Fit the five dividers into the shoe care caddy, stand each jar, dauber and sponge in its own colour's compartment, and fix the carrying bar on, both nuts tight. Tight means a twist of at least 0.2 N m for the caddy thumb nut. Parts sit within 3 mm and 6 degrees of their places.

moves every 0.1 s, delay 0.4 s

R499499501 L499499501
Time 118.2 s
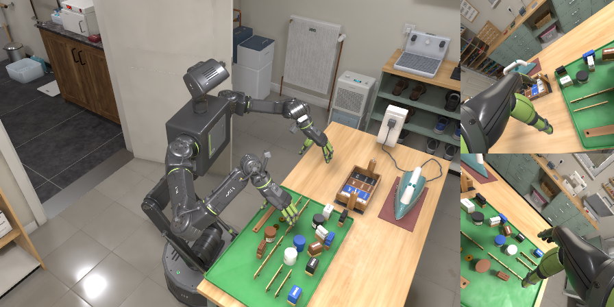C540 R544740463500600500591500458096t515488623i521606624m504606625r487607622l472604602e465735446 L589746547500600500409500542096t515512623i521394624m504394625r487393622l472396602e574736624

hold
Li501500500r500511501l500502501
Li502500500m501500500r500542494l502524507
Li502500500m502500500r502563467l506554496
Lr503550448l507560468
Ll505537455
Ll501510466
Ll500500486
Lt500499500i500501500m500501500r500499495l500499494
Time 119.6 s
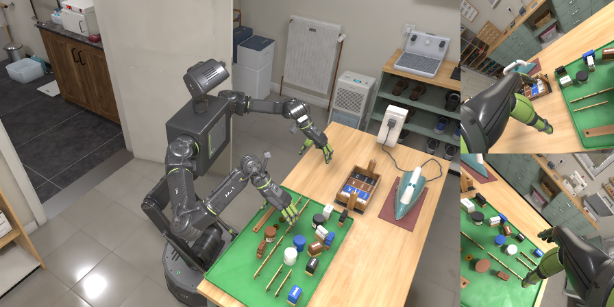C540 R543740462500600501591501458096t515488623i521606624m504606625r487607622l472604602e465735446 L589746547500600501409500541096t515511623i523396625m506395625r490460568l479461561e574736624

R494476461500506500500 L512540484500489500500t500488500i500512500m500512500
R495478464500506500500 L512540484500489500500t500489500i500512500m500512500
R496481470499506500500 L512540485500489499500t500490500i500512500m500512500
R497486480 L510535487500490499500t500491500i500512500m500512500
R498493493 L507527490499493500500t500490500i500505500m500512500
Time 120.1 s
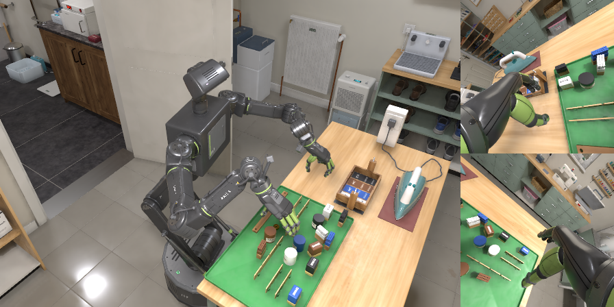C540 R541729443500600501586500449096t515488623i521606624m504606625r487607622l472604602e463731445 L594764539499600500403499526056t515489624i524420625m506416625r490460566l479461560e573740620

L504516495499496500500t500490500i500505500m500505500
Lt500496500m500505500
Lt500496500
Lt500494498i499504499m500505498r500500499l500500499
L500499501t500499500i500501500m500501500r499500500
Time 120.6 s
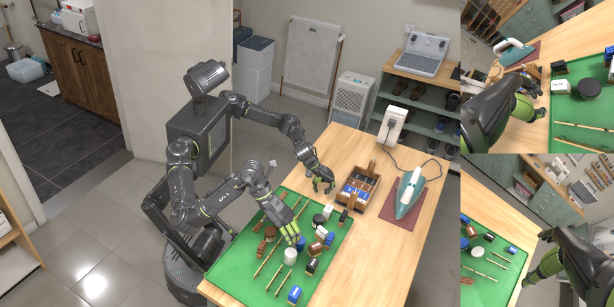C540 R540723431500600500583501444096t515488623i521606624m504606625r487607622l472604602e465726445 L600783531499600500400499509022t515472625i524435626m506436626r490460566l479461560e570750610

Lt500499500r499500500
Lt500501501r500500501
R499498503 Li500499500l501500501
hold
hold
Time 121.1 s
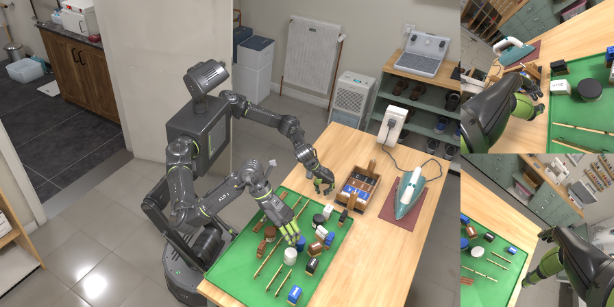C540 R540723431500600500583500444096t515488623i521606624m504606625r487607622l472604602e465726445 L600784531500600500400500508014t515468624i524439625m506439625r489460566l478461559e569750610

Lr500500499
B499503496
B497510485
R499497503 B494520471
B491530458
B488538447
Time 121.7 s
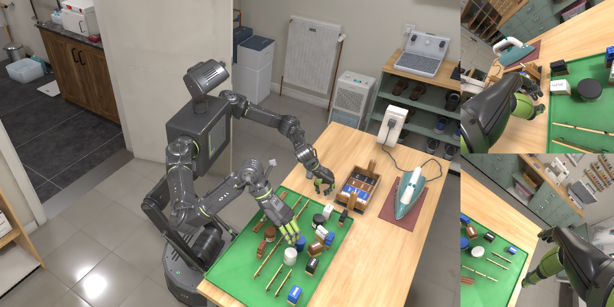C540 R540723432500600500583500444096t515488623i521606624m504606625r487607622l472604602e464726446 L600784531500600500400500509015t515468625i524438625m506439626r490460566l479461560e570750610

B487543438
B487547431
B486550429
L500500499 B486549430
B487547433
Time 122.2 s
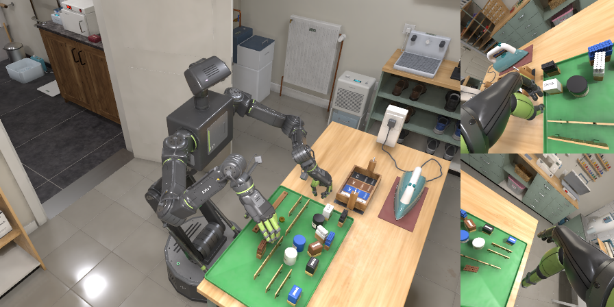C540 R523722436500600500575500434096t515488623i521606624m504606625r487607622l472604602e451726459 L596784528500600500402500521015t515468625i524438625m506439626r490460566l479461560e575750610

B489542439
B490535449
B492527460
B494518474
B497508488
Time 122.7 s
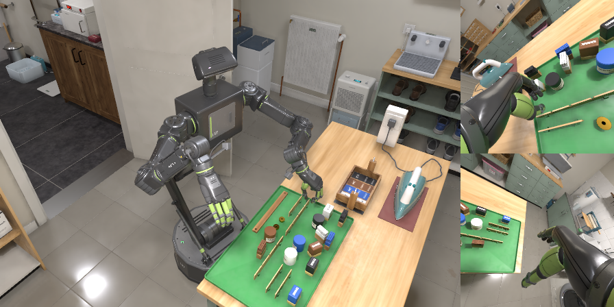C540 R490722453500600500555500416096t515488623i521606624m504606625r487607622l472604602e426726493 L584783521500600500411500546015t515468625i524438625m506439626r490460566l479461560e585750606

hold
hold
hold
hold
hold
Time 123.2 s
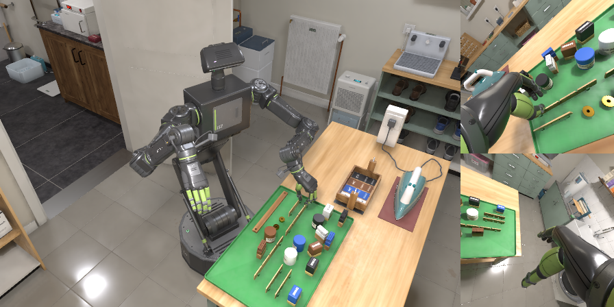C540 R476722464500600500543500410096t515488623i521606624m504606625r487607622l472604602e417726512 L578784519500600500418500557015t515468625i524438625m506439626r490460566l479461560e590750602

hold
hold
hold
R500499501 L501506501
L503514501500499500500
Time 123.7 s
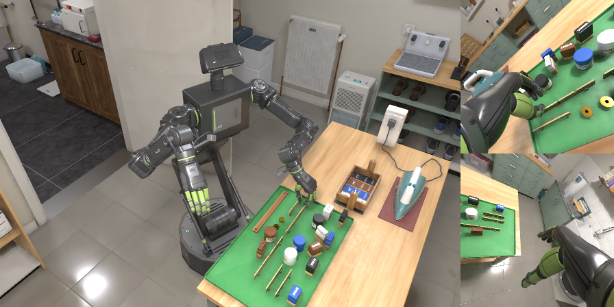C540 R475722463500600500543500410096t515488623i521606624m504606625r487607622l472604602e417726512 L578784519500600500418500557015t515468625i524438625m506439626r490460566l479461560e590750603

L503517502
L501515502
L500508502
L500501501
hold
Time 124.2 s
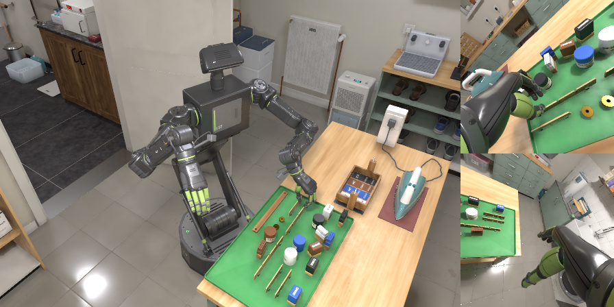C540 R475722463500600500543500410096t515488623i521606624m504606625r487607622l472604602e417726512 L578788519500600500417499556015t515468625i524438625m506439626r490460566l479461560e590752603

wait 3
L500498502
hold
L500498502
hold
hold
L499506503
L497513504
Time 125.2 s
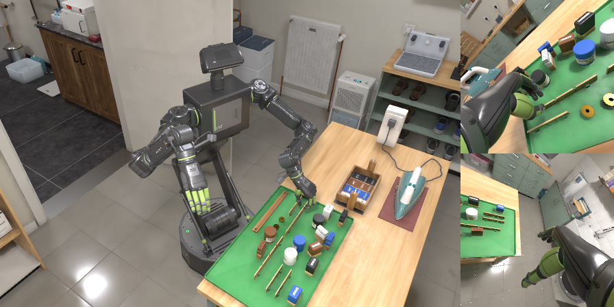C540 R475722463500600500543500410096t515488623i521606624m504606625r487607622l472604602e417726512 L578791519500600500418499557015t515468625i524438625m506439626r490460566l479461560e590754604

L497517504
L498517503
L500515502
L500513501
L500507501
hold
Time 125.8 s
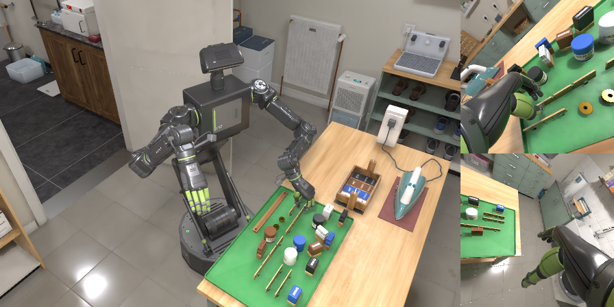C540 R475722463500600500543500410096t515488623i521606624m504606625r487607622l472604602e417726512 L577797520500600500418499557015t515468625i524438625m506439626r490460566l479461560e589757605

hold
Lt500494500i500505500m500505500
hold
Lt500494500i500506500m500506500
Lt500495500i500506500m500506500
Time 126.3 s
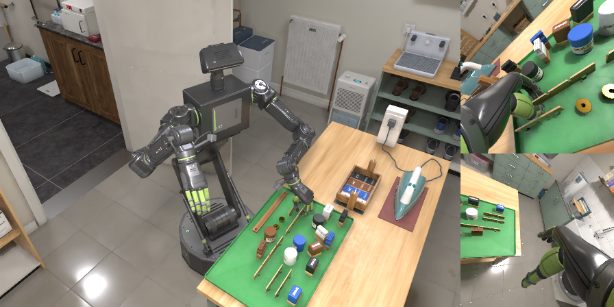C540 R475722463500600500543500410096t515488623i521606624m504606625r487607622l472604602e417726512 L577802520500600500418499557015t515468625i524438625m506439626r490460566l479461560e588759606

Lt500495500i500501500m500501500
Lt500497499i499502499m500502498l500500499
Lt501492497i499504498m500505497r500499498l500500498
Lt501487494i498508497m500508496r500500497l500500497
L500498502t501487494i498509497m500509496r500500497
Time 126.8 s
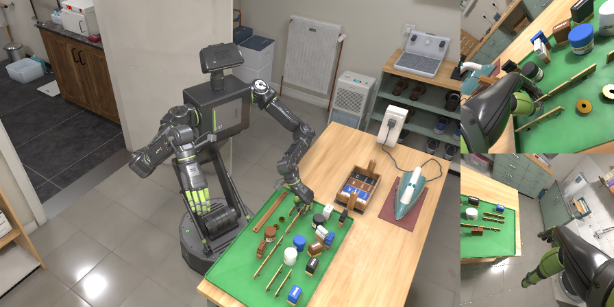C540 R476722463500600500543500410096t515488623i521606624m504606625r487607622l472604602e417726512 L577801520500600500418500557001t515460625i524444626m506444627r490460566l479461560e588759606

L500493502t501486495i498509497m499510496r500500497l501499497
L499487502r500500497
L499484501t501486495m499509496r500500497l501499498e502491497
L500486501m500508496r500500497l500500498e502491497
L501491502
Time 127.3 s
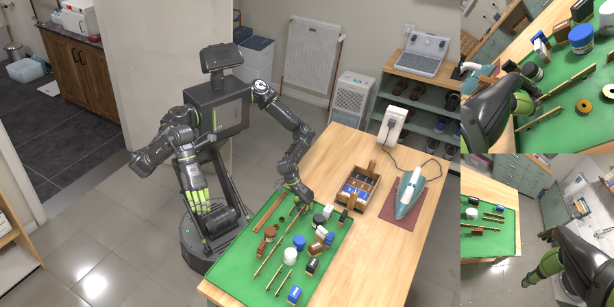C540 R475722463500600500543500410096t515488623i521606624m504606625r487607622l472604602e417726512 L577801520500600500418499557000t515459624i523445626m507445626r490460563l479461557e588759606

Lr500499497l500500498
hold
hold
L502485502r499499499l500499499
L506473504
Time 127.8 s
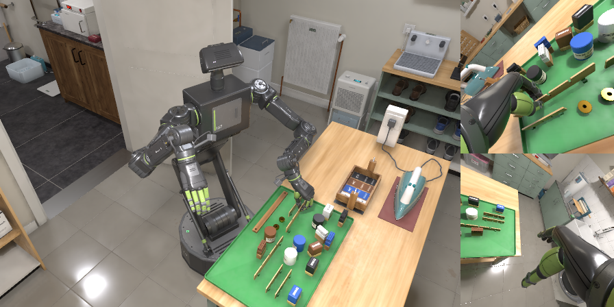C540 R475722463500600500543500410096t515488623i521606624m504606625r487607622l472604602e417726512 L577796520500600500418499557000t515459624i523445625m507446626r490460559l479460553e589756605

L520471512501500502500
L535476521502500504500r500498499l500499499
L543479526502500504500e523487527
L545483526502500504500e521487528
L545485526502500505500
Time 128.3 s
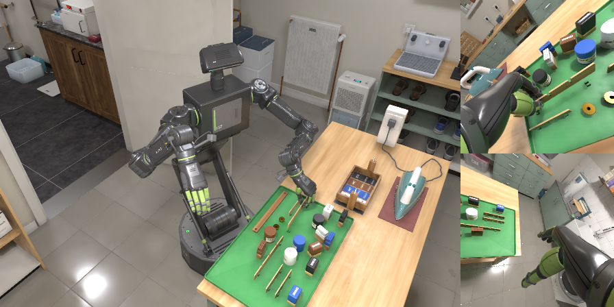C540 R475722463500600500543500410096t515488623i521606624m504606625r487607622l472604602e417726512 L579788521499600500418499557000t515459624i523445625m507446626r490458557l478459552e591753605

L544485525503501505500
L544485526503501504500
L544485526502500504500
L545486526502500505500
L545485526502500505500
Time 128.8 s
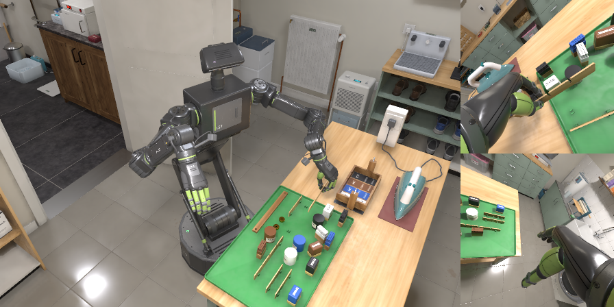C540 R476722463500600500543500410096t515488623i521606624m504606625r487607622l472604602e417726512 L605778536490599506418488557000t515459624i523445625m507446626r490457556l478458551e603746622

L544485526503500504500
L544486525503500504500e505484509
L544487525502500504500
L544490526502500504500
L543500525502500504500
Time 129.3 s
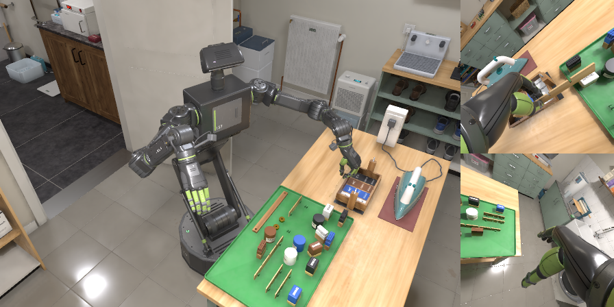C540 R476722463500600500543500410096t515488623i521606624m504606625r487607622l472604602e417726512 L627771549482598510420479556000t515459624i523445626m507446626r490457556l478458551e607742631

L539512522502500504500
L526530515502500502500
L512543507
L503543502
L499533501
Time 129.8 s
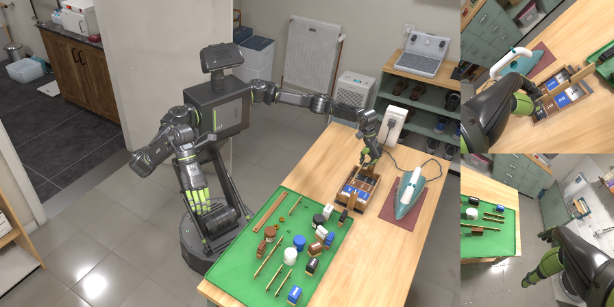C540 R476722463500600500543500410096t515488623i521606624m504606625r487607622l472604602e417726512 L652768562473595515422469555000t515459624i523445626m507446626r490457556l478458551e609735634

L498518501
L499505501
hold
hold
hold
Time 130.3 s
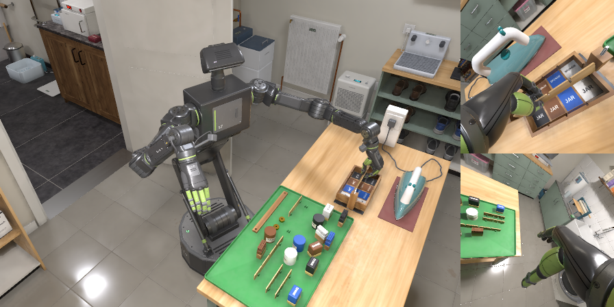C540 R476722463500600500543500410096t515488623i521606624m504606625r487607622l472604602e417726512 L657788565472595516423468555000t515459624i523445626m507446626r490457556l478458551e608742634

hold
L498499500
hold
Lt502485494i499507497
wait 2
L499502501
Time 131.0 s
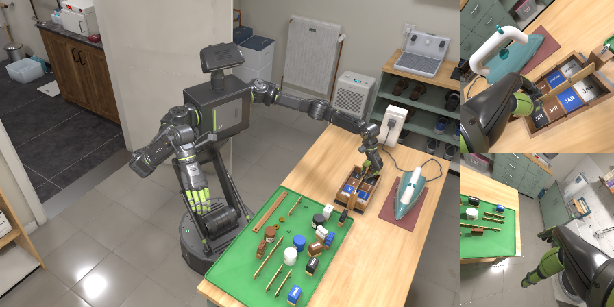C540 R476722463500600500543500410096t515488623i521606624m504606625r487607622l472604602e417726512 L657788565472595516422468555000t515459624i523445626m507446626r490457556l478458551e608742634

L499505500
L499506500
L499505501
L500503502501500500500
hold
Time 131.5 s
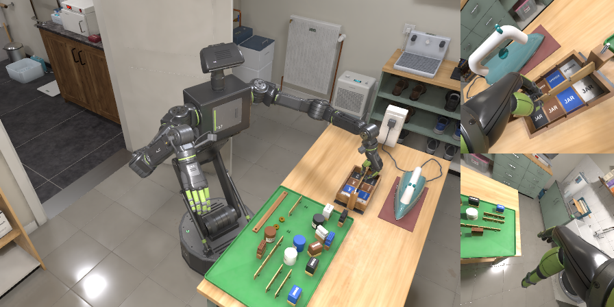C540 R476722463500600500543500410096t515488623i521606624m504606625r487607622l472604602e417726512 L657789565472595516422468555000t516459624i524445625m507446626r490457556l478458551e608743634

L500499500
L501499500500500499500
L501499501498500497500
L500499502496500494500
L497499504494500490500
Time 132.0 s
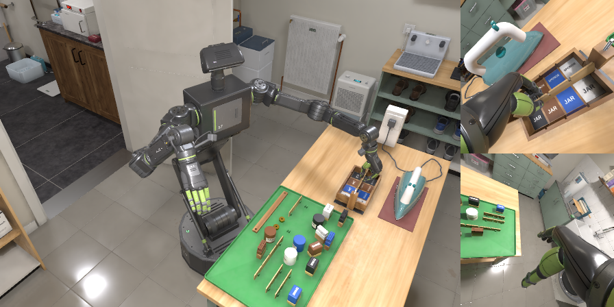C540 R476722463500600500543500410096t515488623i521606624m504606625r487607622l472604602e417726512 L657792565472595517423467554000t516459624i524445625m507446626r490457556l478458551e607743633

L495499505491500487500e504507535
L493500506490500485500
L492502506490500485500
L495501503493500491500
L498500501
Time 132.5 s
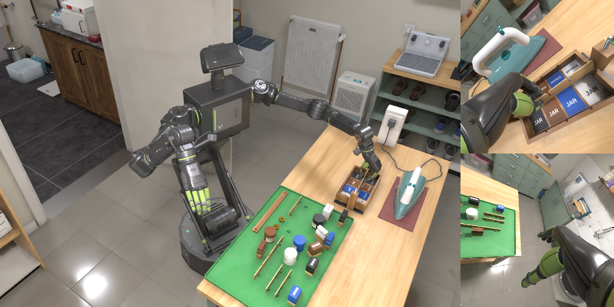C540 R476722463500600500543500410096t515488623i521606624m504606625r487607622l472604602e417726512 L657792565487599508419484557000t516459624i524445625m507446626r490457556l478458551e609746644

hold
hold
L500492500502500502500
L501486500504500505500
L502489499507500510500
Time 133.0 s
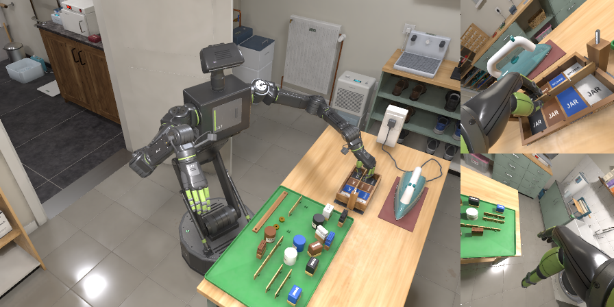C540 R476722463500600500543500410096t515488623i521606624m504606625r487607622l472604602e417726512 L655793566500600498418501557000t516459624i524445625m507445626r490457556l478458551e608748654

L503495497509500513500
L503498496510501514500
L502499497509501513500
L500499499505500507500
L499498501502500502500
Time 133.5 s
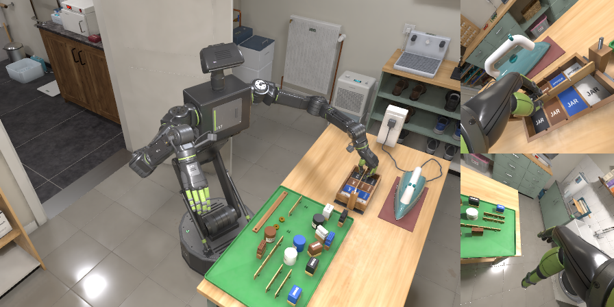C540 R476722463500600500543500410096t515488623i521606624m504606625r487607622l472604602e417726512 L656789566487599508419485557000t516459624i524445625m507446626r490457556l478458551e609745645

hold
hold
hold
hold
hold
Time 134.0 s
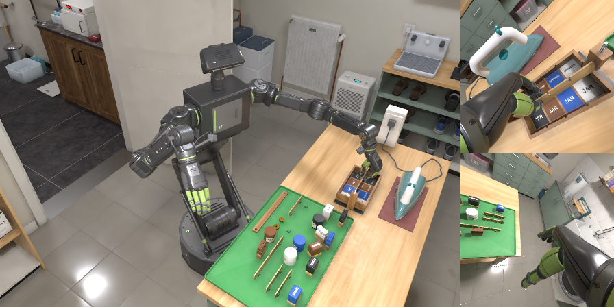C540 R476722463500600500543500410096t515488623i521606624m504606625r487607622l472604602e417726512 L656789565475595517422470555000t516459624i524445625m507446626r490457556l478458551e608743635

L500500501
hold
hold
hold
L499501501499500499500
L500503502498501498500
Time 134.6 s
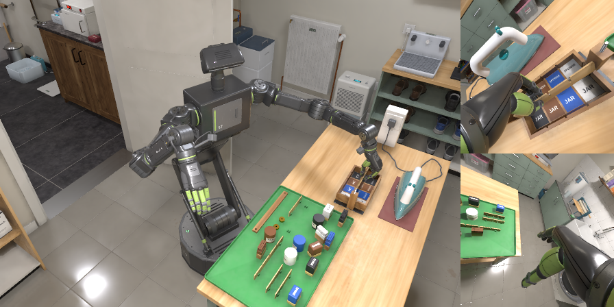C540 R476722463500600500543500410096t515488623i521606624m504606625r487607622l472604602e417726512 L657789565475595517422470555000t516459624i524445625m507446626r490457556l478458551e608743635

L500504502498501499500
L499504501
L500503501
hold
L500500501
L501500500500500499500
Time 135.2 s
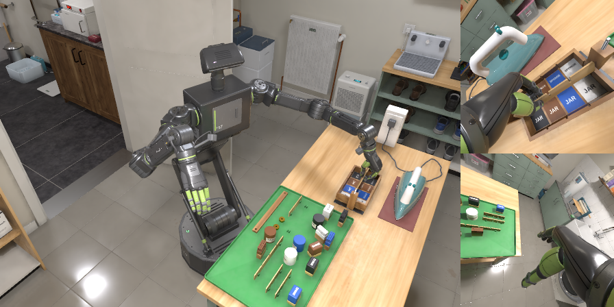C540 R476722463500600500543500410096t515488623i521606624m504606625r487607622l472604602e417726512 L657791565477596515422472556000t516459624i524445625m507446626r490457556l478458551e608744636

L501500500499500497500
L499499501497500494500
L497499504494499490500
L496499505491499486500
L494501506489500484500
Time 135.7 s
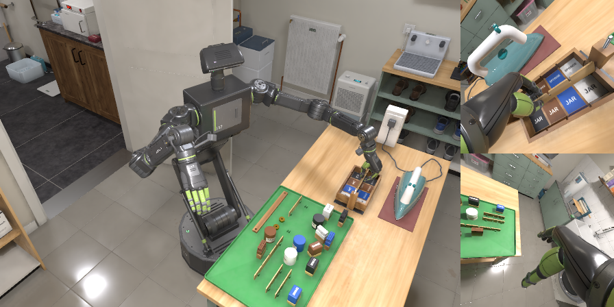C540 R476722463500600500543500410096t515488623i521606624m504606625r487607622l472604602e417726512 L657792565477596515422473556000t516459624i524445625m507446626r490457556l478458551e608745637

L493502506490500485500
L496502505494500492500
hold
hold
L500499501500500500500
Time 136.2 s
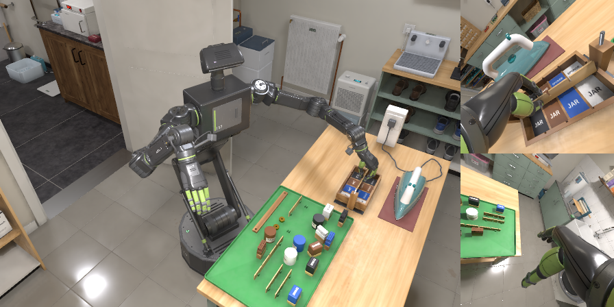C540 R475722463500600500543500410096t515488623i521606624m504606625r487607622l472604602e417726512 L656793566500600500419500558000t516458624i524445625m507445626r490457556l478458551e608749654

L500500502500500499500t500483493i498508497m498510495
L499504502498500497500t501478490i497511496m498512494e500499503
L498509502497500495500t501477489
L499513502499500496500i497512496
L500514502t502483493i498509497m500509496
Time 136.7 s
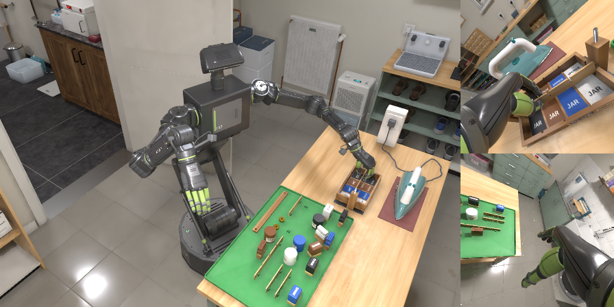C540 R476722463500600500543500410096t515488623i521606624m504606625r487607622l472604602e417726512 L655793566505600497419506558000t516458624i524445625m507445626r490457556l478458551e608749656

L501509502t501494498i500503499m500503499
Lt500501500i500498500m500499500
Lt500503500i500497500m500497500
Lt500505500i500495500m500495500
Lt500507500i500495500m500494500r500502504l500502503
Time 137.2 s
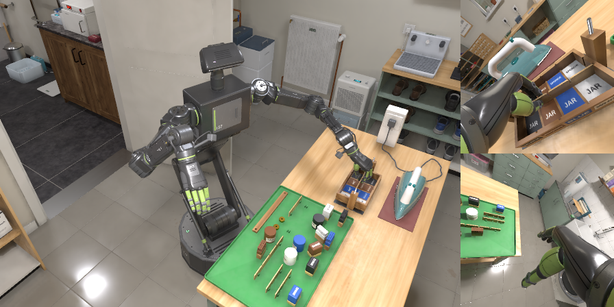C540 R475722463500600500543500410096t515488623i521606624m504606625r487607622l472604602e417726512 L655797566510599494420512558000t515458624i523445626m505446626r490457556l478458551e607750657

Lt499507500m501496499r500501503l500501503
Lt499504500r500502507l501502505
R499499501 Lr500500504l501501503
Lr500500504
Lr500500502l500500502
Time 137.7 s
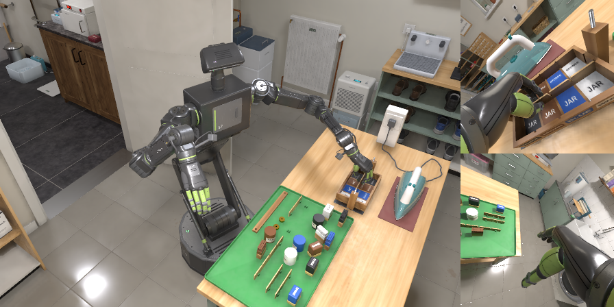C540 R476722463500600500543500410096t515488623i521606624m504606625r487607622l472604602e417726512 L655799567510599495419511558011t515465624i524439626m505439626r490458558l478459552e607751658

Lr500500502
Lr500500502l500500502
hold
Lr500501501l501500501
L499494501l501500501
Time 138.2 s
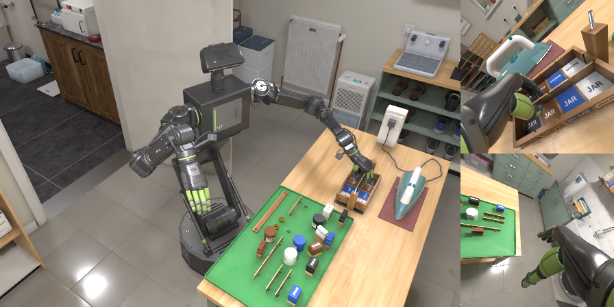C540 R476722463500600500543500410096t515488623i521606624m504606625r487607622l472604602e417726512 L655799566510599495419511558015t515468624i524438626m506438625r490459564l478460557e607751658

L499484501
L499472501
L499463501
L499456501
L499455501
L499459501
L499466501
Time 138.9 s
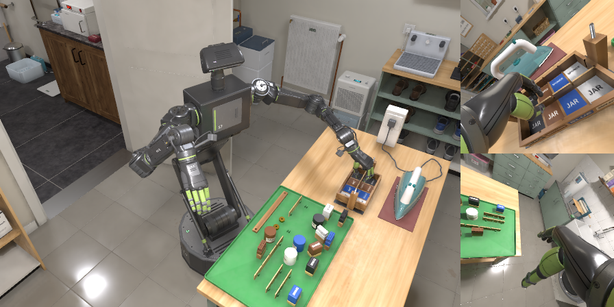C540 R476722463500600500543500410096t515488623i521606624m504606625r487607622l472604602e417726512 L655793566510599495420511558015t515468624i524438626m506438625r490460566l479460559e608749658

L499478501
L499490501
hold
hold
B500499499
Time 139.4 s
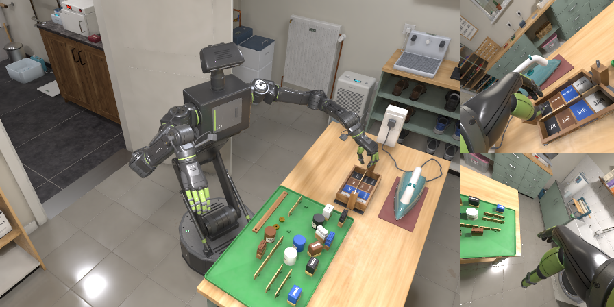C540 R476722463500600500543500410096t515488623i521606624m504606625r487607622l472604602e417726512 L655771566510599495419511558015t515468624i524438626m506438625r490460566l479460559e610742656

B504493493
B510481482
B517467471
B522457461
B525451455
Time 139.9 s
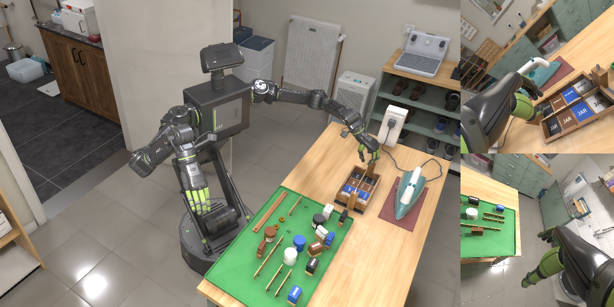C540 R474722463499600500543500409096t515488623i521606624m504606625r487607622l472604602e416726512 L654769565510599495420511559015t515468624i524438626m506438625r490460566l479460559e609741654

B525449454
L501498504 B523452457
B519460464
B514471473
B508485485
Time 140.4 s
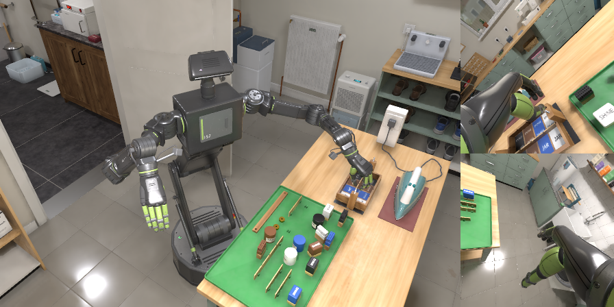C540 R441723443500600501530501405096t515488623i521606624m504606625r487607622l472604602e393726503 L632769521509599494428511569015t515468624i524438626m506438625r490460566l479460559e602741621

hold
hold
hold
hold
hold
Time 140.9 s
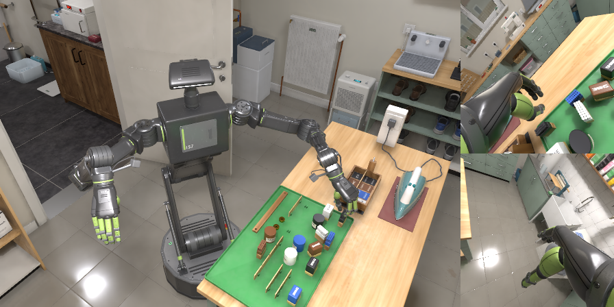C540 R413722434500600500520500402096t515488623i521606624m504606625r487607622l472604602e369726496 L611768491509599493436511576015t515468624i524438626m506438625r490460566l479460559e590741590

hold
hold
hold
hold
hold
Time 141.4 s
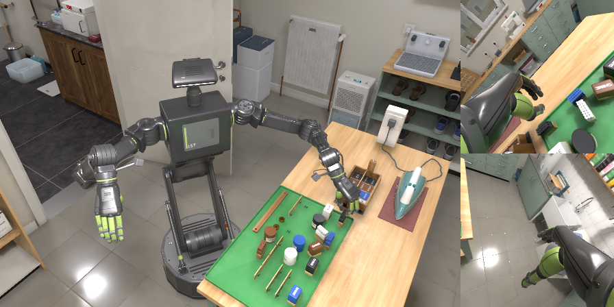C540 R414722434500600500520500402096t515488623i521606624m504606625r487607622l472604602e369726496 L612769491509599493436511576015t515468624i524438626m506438625r490460566l479460559e590741589

L487501494500499500500
L474504486501498501500
L464506481501497501500
L458506478501496501500
L456507477501496501500
